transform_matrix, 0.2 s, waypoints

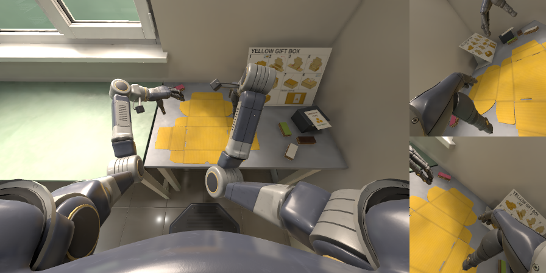R 526 -117 207, 0 0 -100, 100 0 0, 96, tips 15 -12 123, 21 106 124, 4 106 125, -13 107 122, -28 104 102. L 610 157 119, 17 -32 -93, -45 82 -36, 96, tips 15 12 123, 21 -106 124, 4 -106 125, -13 -107 122, -28 -104 102. Base. Head 0 58. Camera 103 1 645, 53 0 -85, 0 -100 0
right matrix: 0.000 1.000 -0.002 0.526 1.000 0.000 -0.002 -0.117 -0.002 -0.002 -1.000 0.207; gripper: 0.096; thumb: 0.015 -0.012 0.123; index: 0.021 0.106 0.124; middle: 0.004 0.106 0.125; ring: -0.013 0.107 0.122; little: -0.028 0.104 0.102
left matrix: -0.879 -0.447 0.167 0.610 -0.477 0.818 -0.320 0.157 0.006 -0.361 -0.933 0.119; gripper: 0.096; thumb: 0.015 0.012 0.123; index: 0.021 -0.106 0.124; middle: 0.004 -0.106 0.125; ring: -0.013 -0.107 0.122; little: -0.028 -0.104 0.102
base: 0.000 0.000 0.000
head: -0.001 1.014

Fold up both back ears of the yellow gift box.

right matrix: 0.000 1.000 -0.002 0.526 1.000 0.000 -0.001 -0.117 -0.001 -0.002 -1.000 0.207
left matrix: -0.886 -0.430 0.173 0.611 -0.463 0.821 -0.333 0.150 0.001 -0.376 -0.927 0.116
